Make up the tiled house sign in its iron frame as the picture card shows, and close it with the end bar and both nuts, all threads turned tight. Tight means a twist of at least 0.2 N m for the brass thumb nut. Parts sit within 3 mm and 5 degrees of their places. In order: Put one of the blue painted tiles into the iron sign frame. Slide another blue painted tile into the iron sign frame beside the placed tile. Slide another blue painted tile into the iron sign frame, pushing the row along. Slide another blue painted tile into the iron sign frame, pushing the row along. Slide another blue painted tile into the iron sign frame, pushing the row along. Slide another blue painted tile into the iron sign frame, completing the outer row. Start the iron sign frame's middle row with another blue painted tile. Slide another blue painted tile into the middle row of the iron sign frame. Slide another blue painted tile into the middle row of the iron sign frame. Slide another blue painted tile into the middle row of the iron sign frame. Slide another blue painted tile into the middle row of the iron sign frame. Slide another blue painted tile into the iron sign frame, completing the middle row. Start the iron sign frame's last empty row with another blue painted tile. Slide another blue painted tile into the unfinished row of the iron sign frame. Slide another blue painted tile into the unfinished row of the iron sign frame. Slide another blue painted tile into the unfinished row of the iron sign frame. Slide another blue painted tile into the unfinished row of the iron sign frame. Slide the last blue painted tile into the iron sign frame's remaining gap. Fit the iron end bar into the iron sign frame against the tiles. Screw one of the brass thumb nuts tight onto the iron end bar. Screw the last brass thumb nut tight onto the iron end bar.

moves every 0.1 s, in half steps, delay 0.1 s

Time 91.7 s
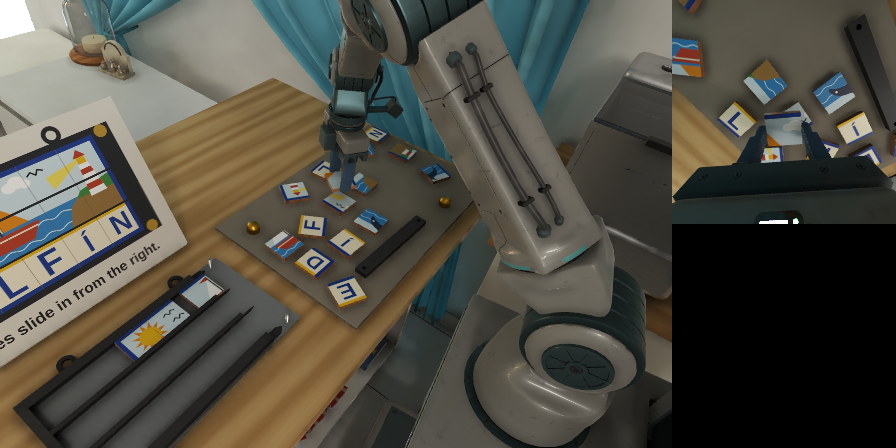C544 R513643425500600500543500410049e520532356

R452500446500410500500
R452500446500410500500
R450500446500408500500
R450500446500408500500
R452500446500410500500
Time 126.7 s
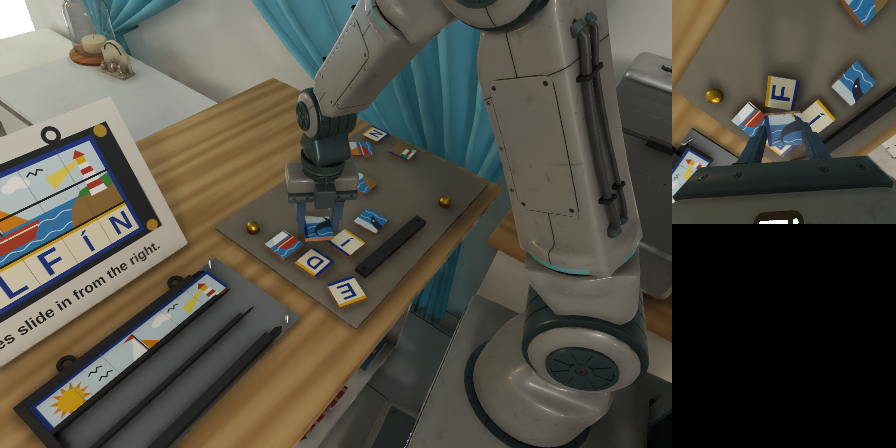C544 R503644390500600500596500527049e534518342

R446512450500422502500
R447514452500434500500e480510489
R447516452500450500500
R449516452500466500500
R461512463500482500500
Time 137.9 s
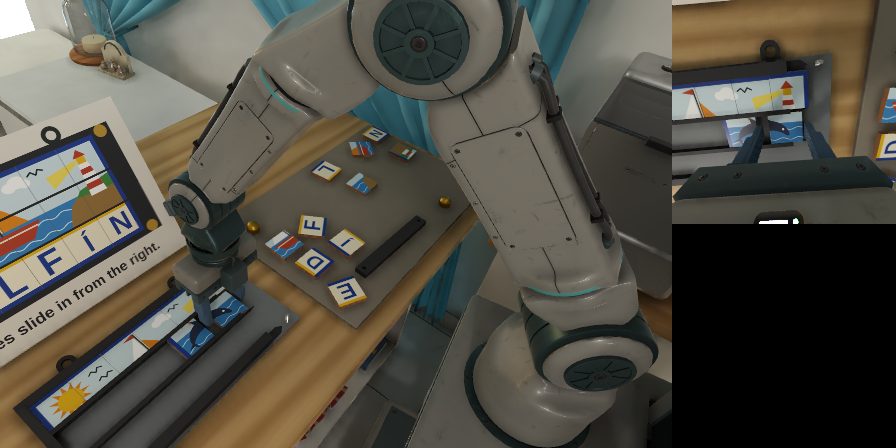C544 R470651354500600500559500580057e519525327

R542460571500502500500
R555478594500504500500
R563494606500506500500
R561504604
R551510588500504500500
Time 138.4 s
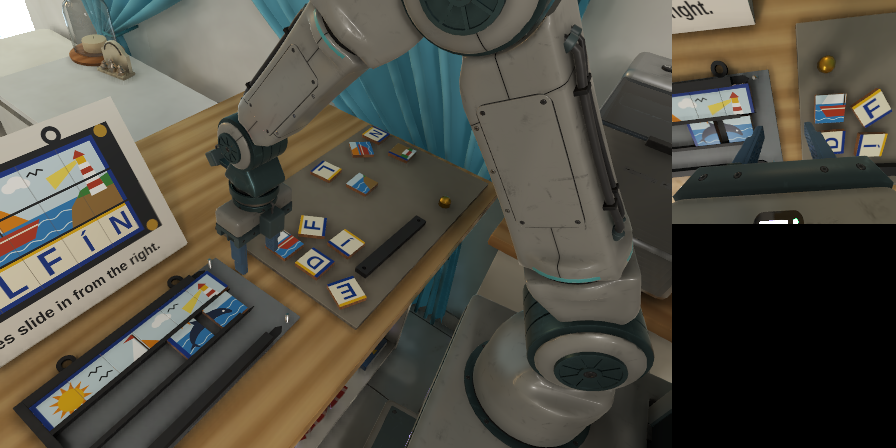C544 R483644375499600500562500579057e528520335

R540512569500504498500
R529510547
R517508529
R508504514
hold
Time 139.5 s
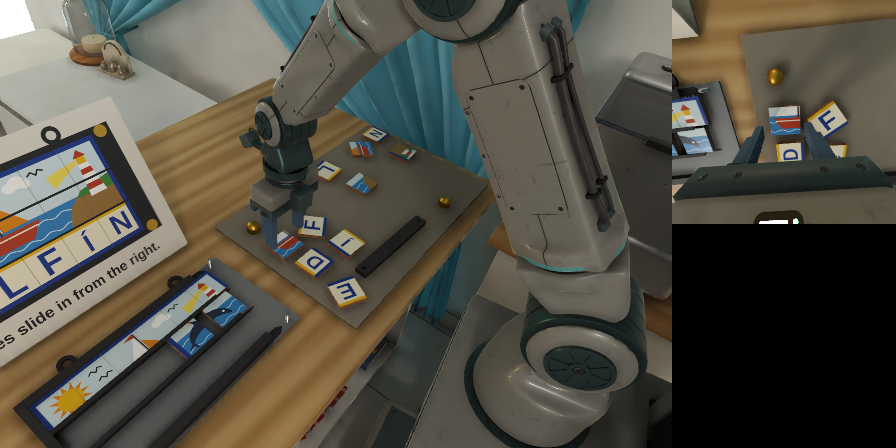C544 R491647389500600500560500580057e529522345

R500498500500440500500
R502500502500428500500
R502500502500422500500
R500500502500418500500
R500500500500418500500
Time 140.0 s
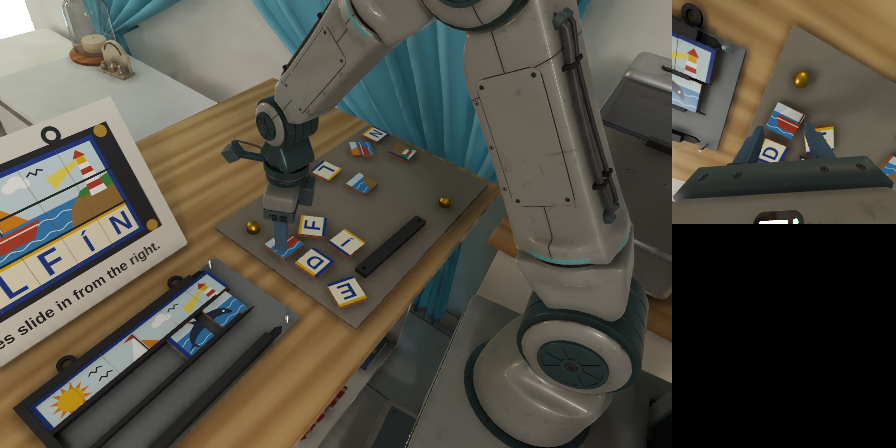C544 R491646390500600500497500600057e533521350

R500500500500418500500
R500500502500418500500
R500500502500424500500e510500512
R500500500500432500500
R500500500500450500500
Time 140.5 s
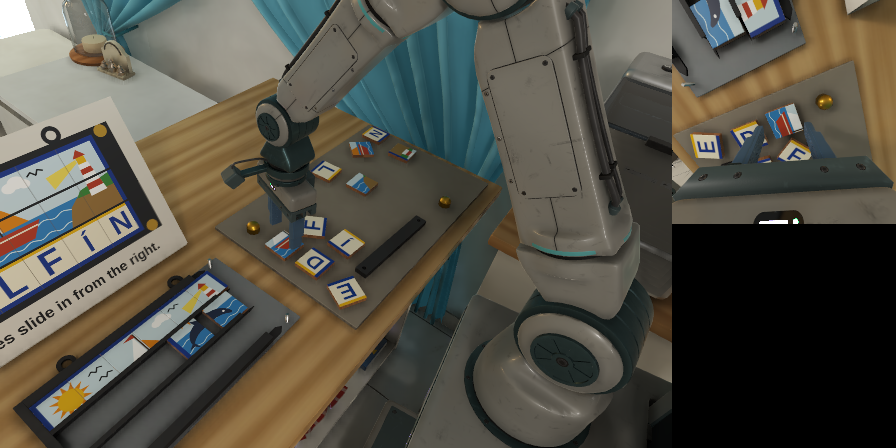C544 R491646390500600500433500574057e536521354

R500500500500468500500
R500500500500484500500
hold
hold
hold
hold
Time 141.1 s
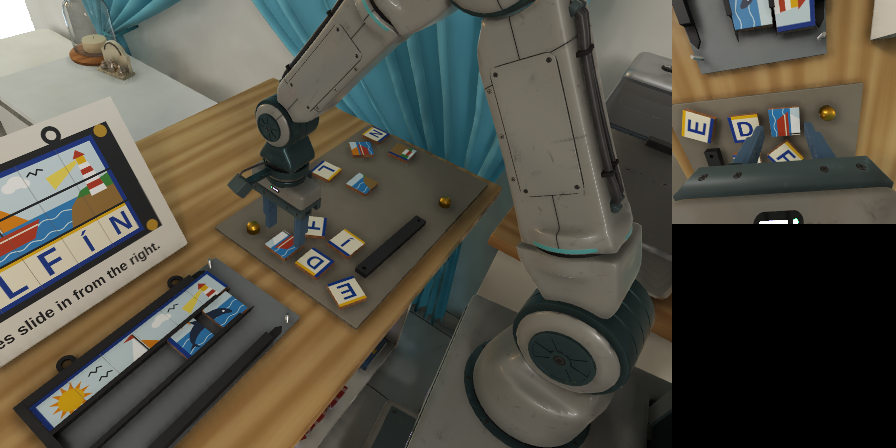C544 R491646390500600500423500563057e537521355

R502510502
R502520502
R500530502
R500530502
R500524502
R500516500
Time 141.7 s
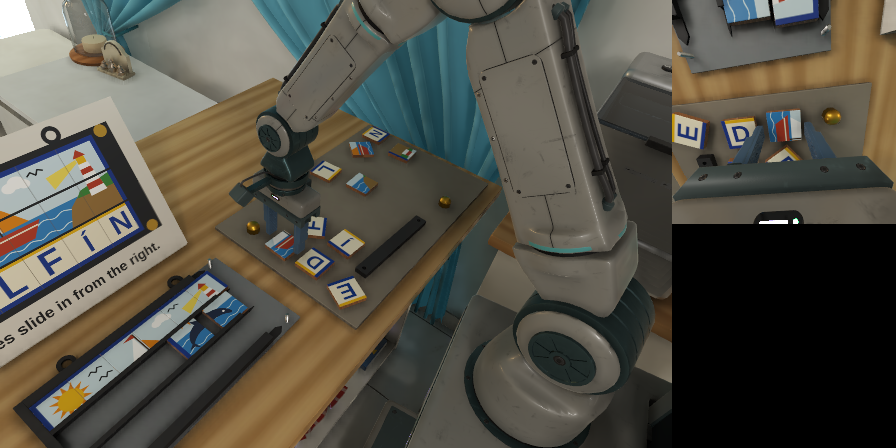C544 R491652390500600500423500563057e535524358

R500508500
hold
hold
R500500500500500500484
hold
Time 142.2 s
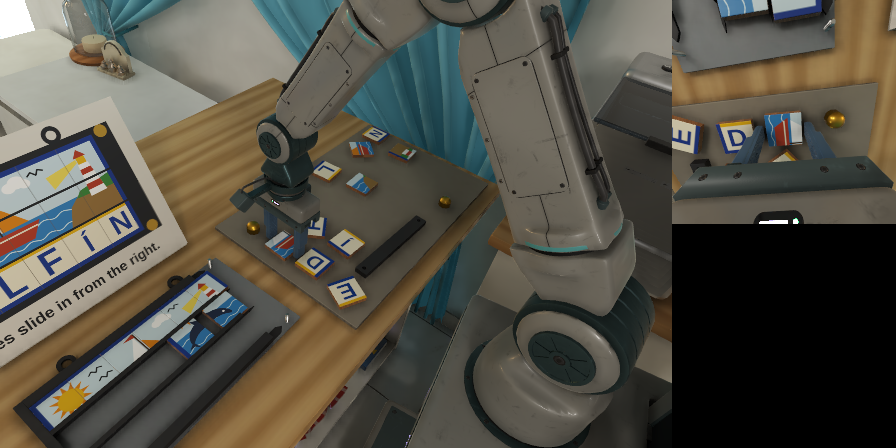C544 R491654390500600500423500563057e534525359

hold
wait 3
R500486500
R500470502
R495454518
R491450540
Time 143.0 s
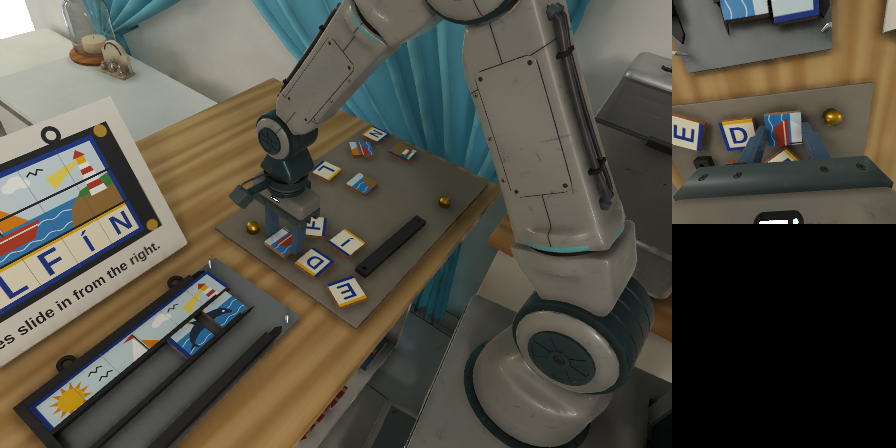C544 R491651391500600500423500563049e535524358

R482464571
R475486591
R477516585
R484536562
R491542532
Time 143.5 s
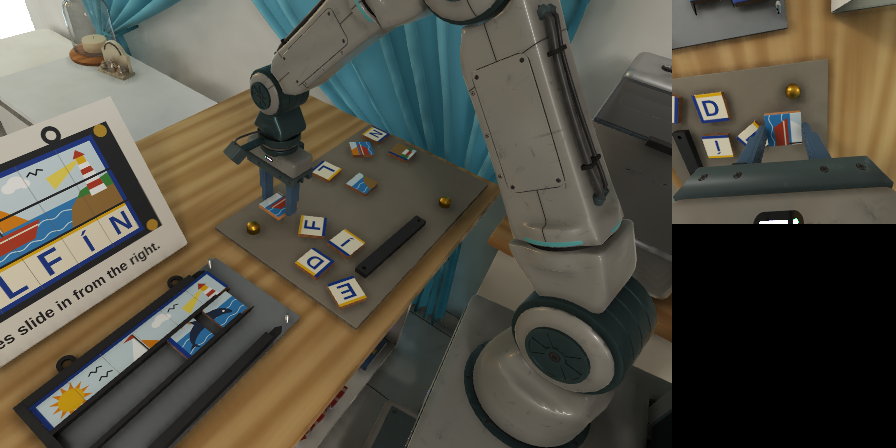C544 R486645408500600499423501563049e535528365

R496538512
R500528502
R500518498
hold
hold
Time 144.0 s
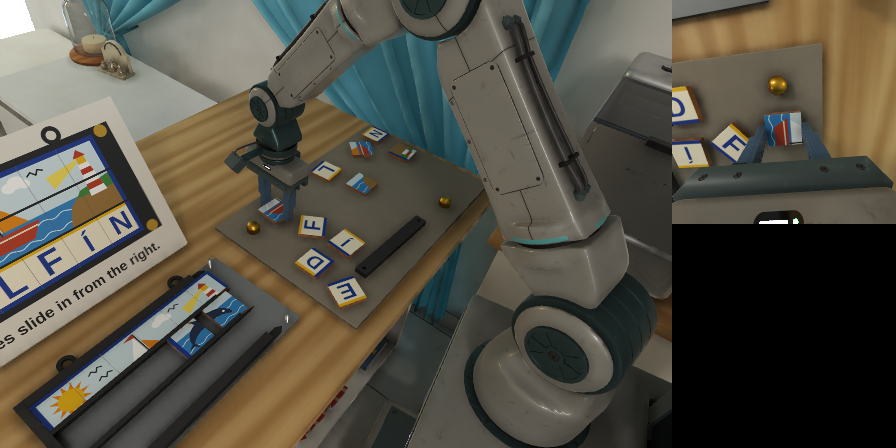C544 R485654412500600500423500563049e531533370

R500500500
hold
R500500500500500500513
hold
hold
hold
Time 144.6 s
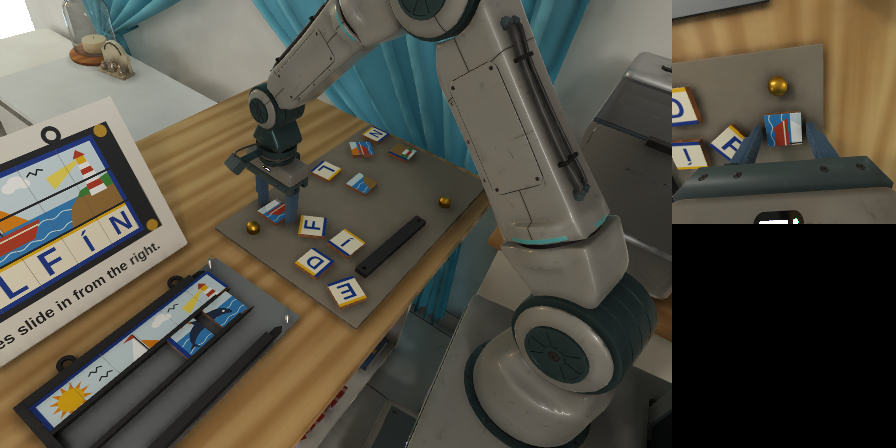C544 R485654412500600500423500563062e531533370

hold
R500490500
R500482500500502500500
R500482500500510500500
R500490500500524500500
R500494500500548500500
R500494500500570500500
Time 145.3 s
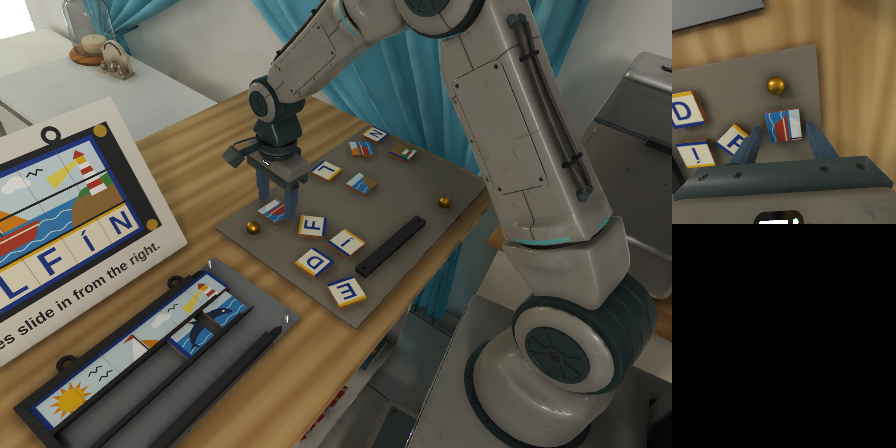C544 R485651412500600500431500572062e531532367

R500494500500584500500
R500492500500588500500
R500492500500590500500
R500494500500592500500e475500471
R500496500500592500500
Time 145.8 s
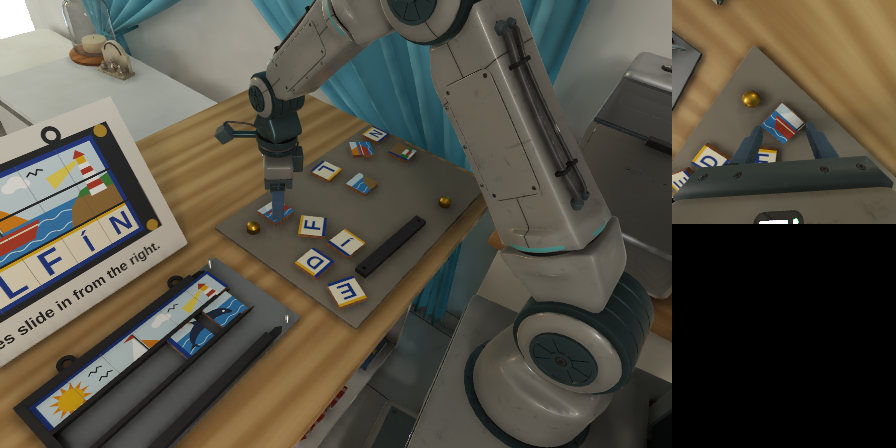C544 R485649412500600500501500600062e526531361

R500494500500588500500
R500494500500572500500
R500492500500554500500
R500492500500530500500
R500490500500512500500
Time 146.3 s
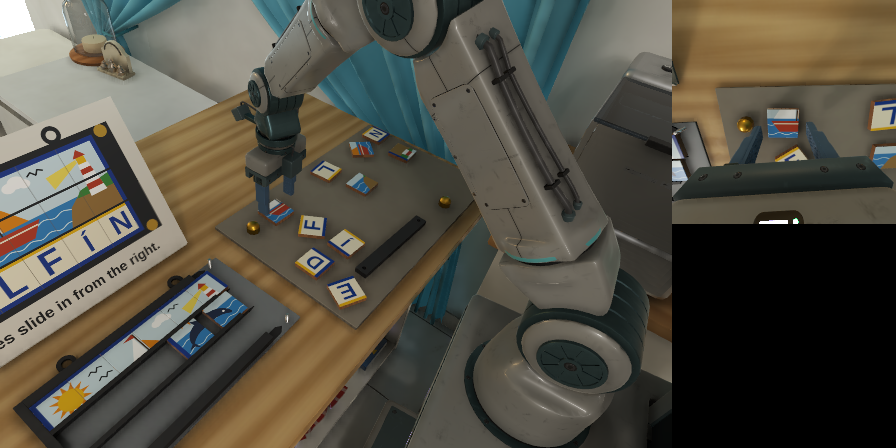C544 R485648412500600500559500581062e522532357

hold
hold
hold
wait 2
R500510498
R502520498
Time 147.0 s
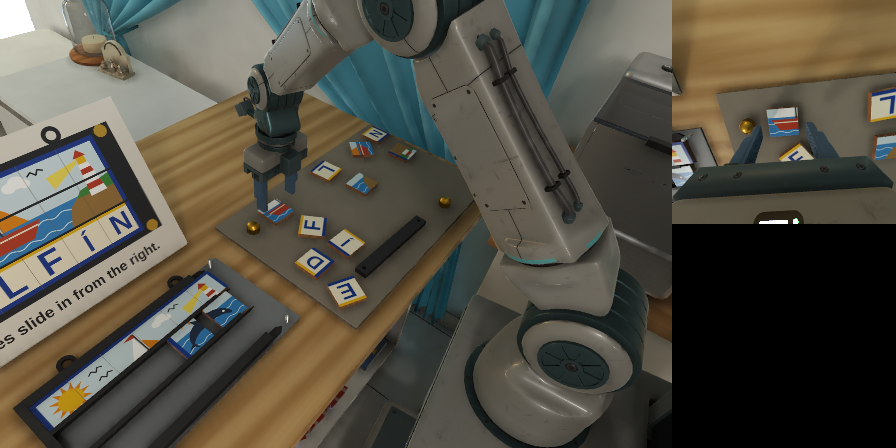C544 R485646412500600500563500577062e522531356

R500528498
R500530498
R500526498
R500518500
hold
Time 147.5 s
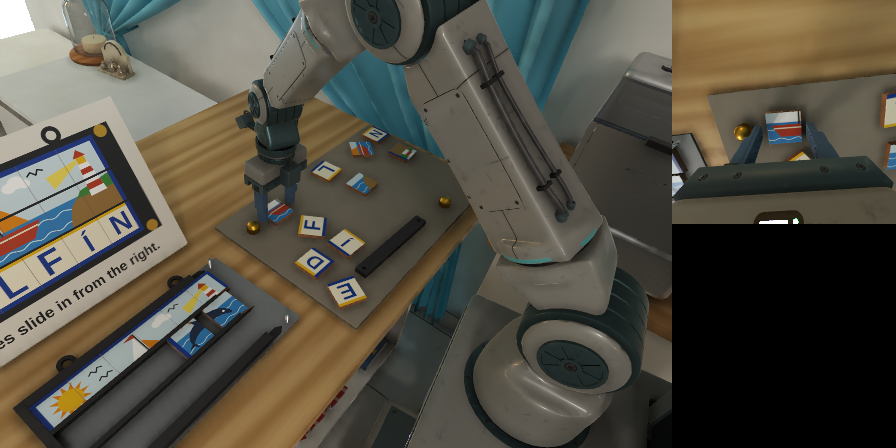C544 R485653411500600500563500578062e520534358

hold
hold
R502500500500500500479
hold
hold
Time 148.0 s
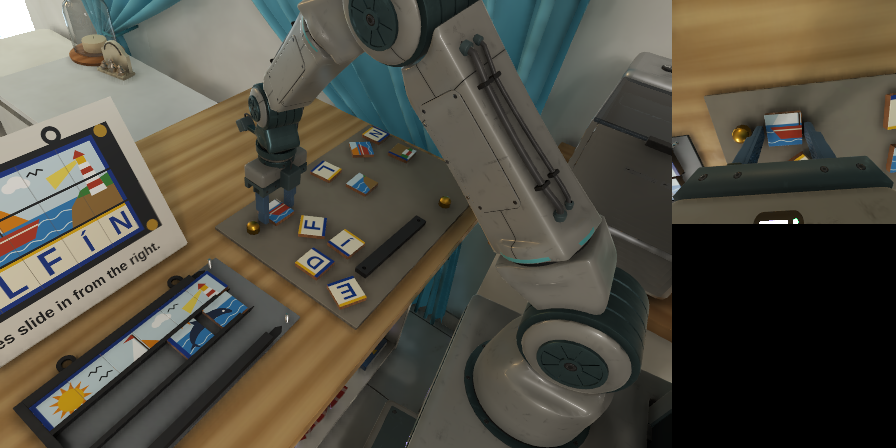C544 R485654411500600500563500578049e520534359

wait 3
R500486500
R498472498
R499456482
R499452460
R500462424500498500500
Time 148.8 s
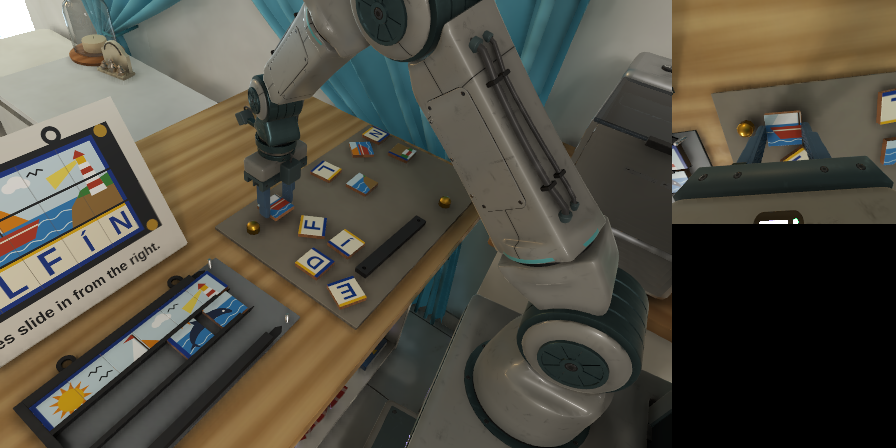C544 R485648409500600500563500578049e523529354

R499480396500496500500
R498498382500496500500
R498512386500496500500
R499520406500496500500
R500524428498496500500
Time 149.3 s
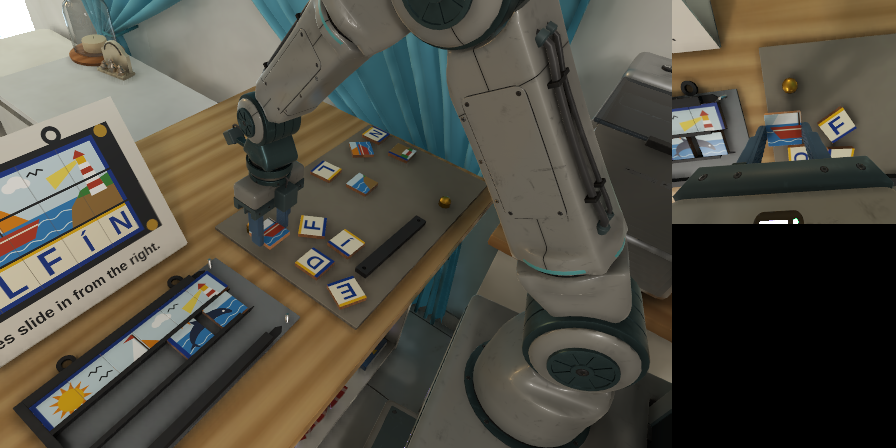C544 R485646382500600501561500580049e527522339

R500518452
R501512472
R500506486
hold
R500500500
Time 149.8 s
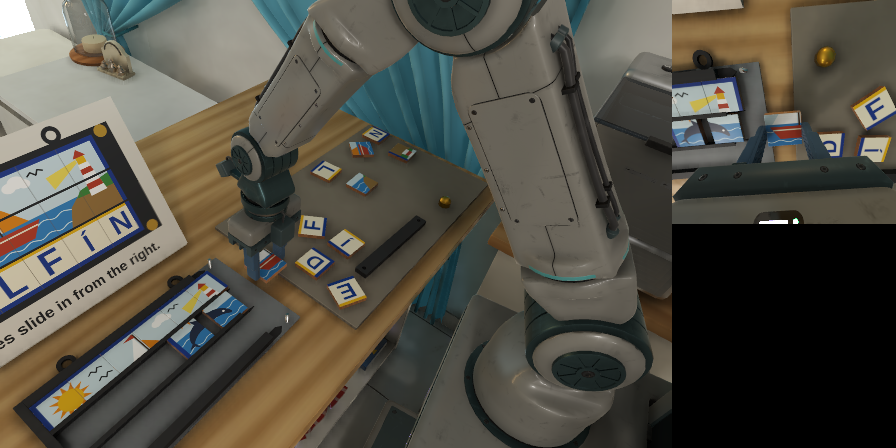C544 R485649373500600500560500580049e526522337

hold
hold
R494508494
R490518486500498500500
R485526476
R481526471
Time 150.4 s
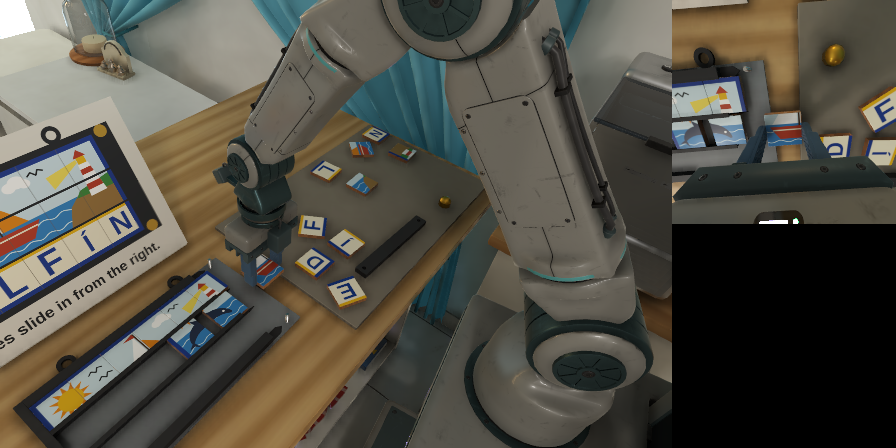C544 R483652370500600500559500581049e524523337

R479518469
R477510467
R473502463500498500500e485506470
R469502459500498500510e485508468
R465502455500500500508
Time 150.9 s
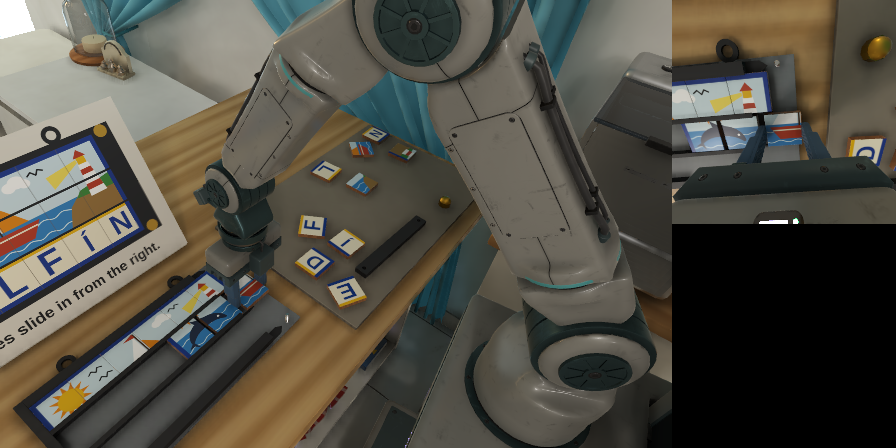C544 R476655361500600500558500581049e519526331

R467502453
R473500463
R483500475
R492500490
hold
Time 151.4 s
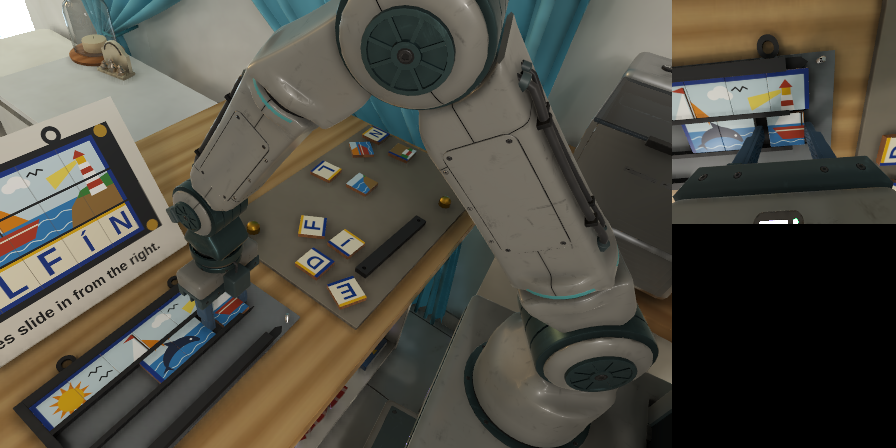C544 R471655353500600500559500581057e517527326

hold
hold
R500484500
R502468504
R511452522500498500500
R525446547500496500505
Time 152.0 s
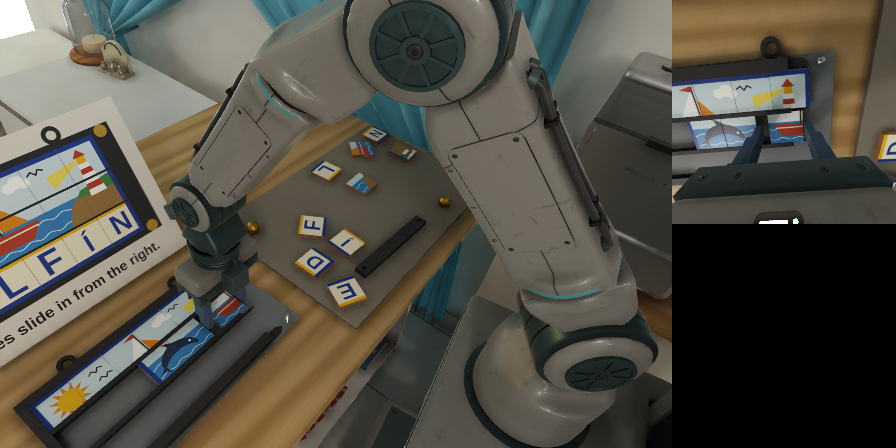C544 R471652353500600500559500581057e519525326

R539458581500492500500
R553478606500488500500
R560494620500482500500
R562498620500478500500
R560500620502474500500
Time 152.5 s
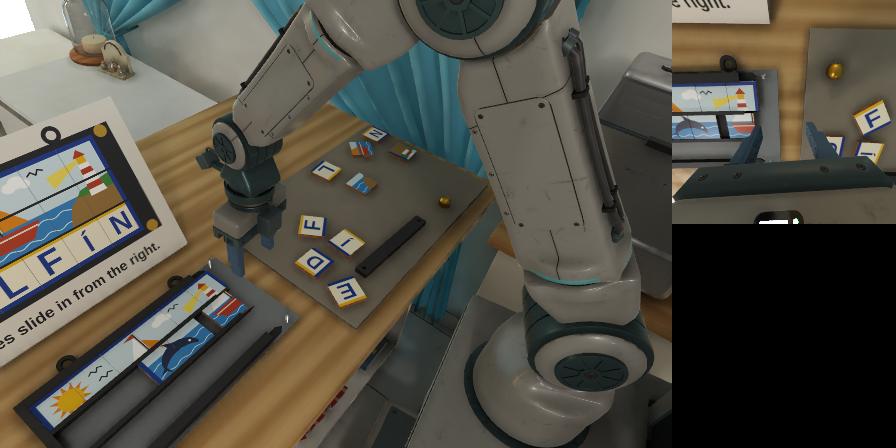C544 R481643375500600500551500586062e528521336

R560500620502472498500
R560500622500472498500
R560500622500472500500
R562500620502472500500
R562500620502472500500e516524567
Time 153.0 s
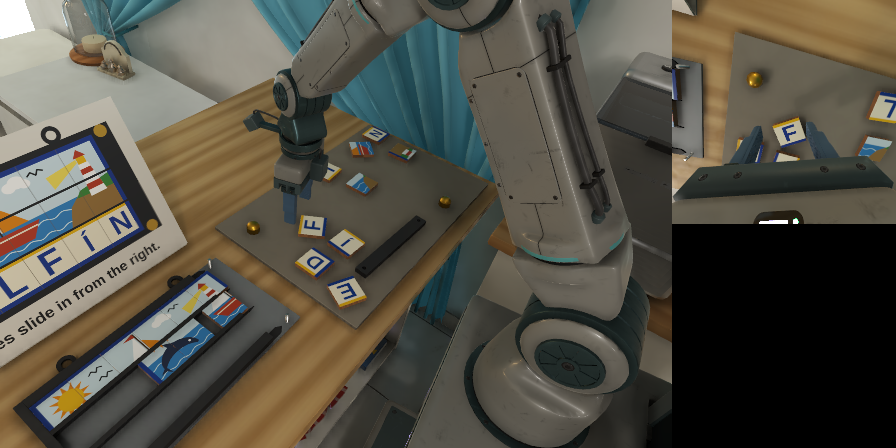C544 R497643407500600499528501596062e533524355

R560500620500472500500
R560500620500472500500
R560502620502472500500
R560502620502472500500
R558506618500474500500
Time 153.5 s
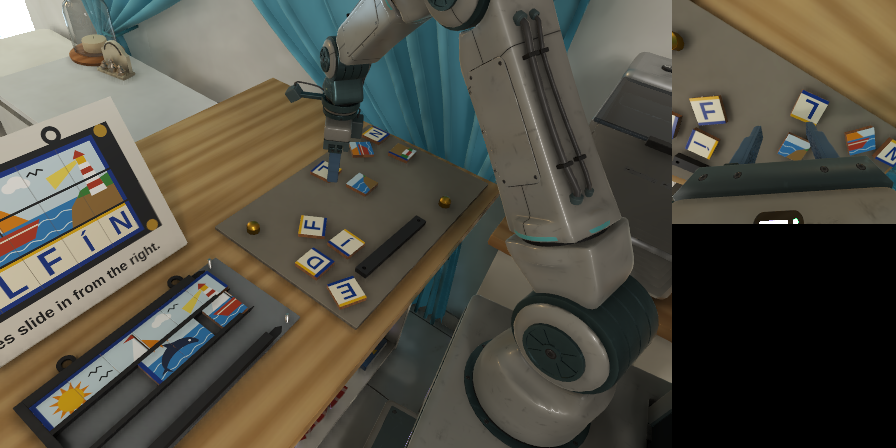C544 R513643438500600500503500600062e539531373

R556510612500478500500
R549512596502484500500
R538510575502488500500
R526508551
R517504533
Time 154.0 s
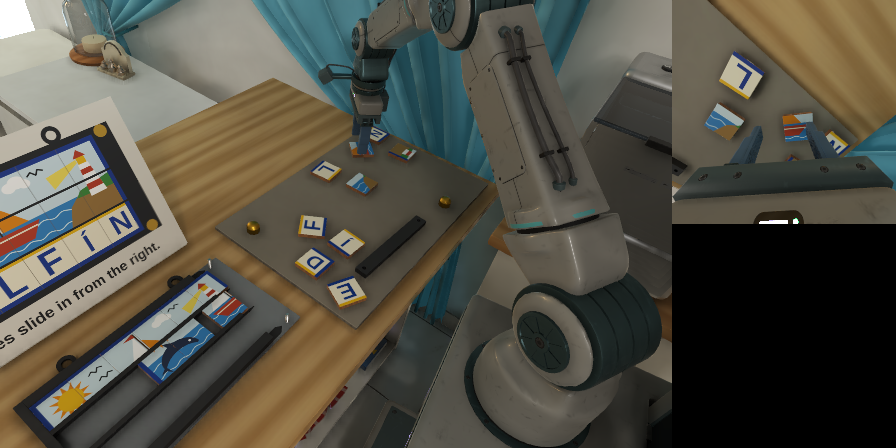C544 R526646465500600500485500599062e546544391

R508502514
hold
hold
hold
hold
R500510502
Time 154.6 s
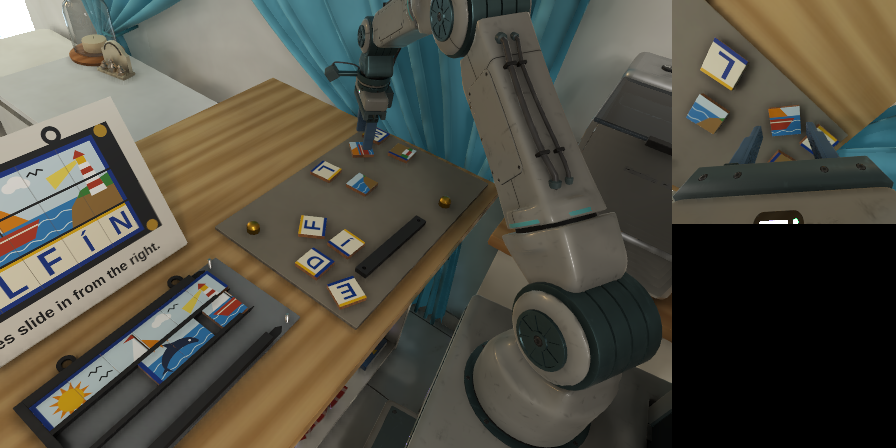C544 R528646469500600500484500599062e547547393

R500520504
R500530502
R498530502
R500526500
R500516500
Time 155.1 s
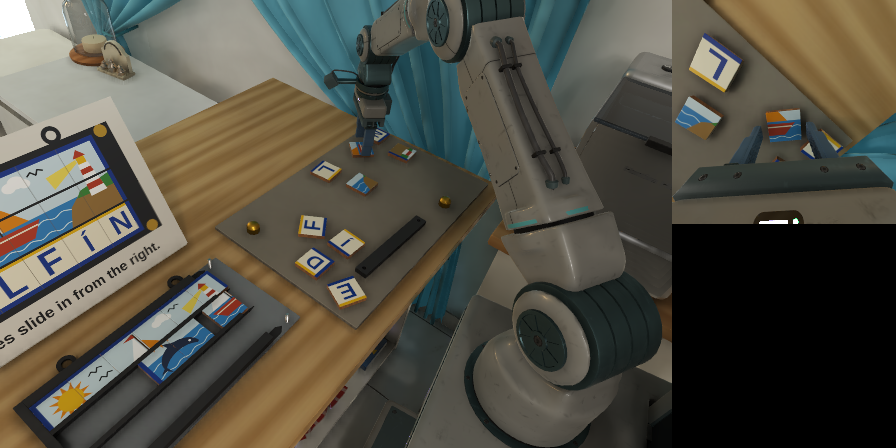C544 R528652469500600500484500599062e547550395

R500508500500498500500
hold
hold
R500498498500500500479
hold
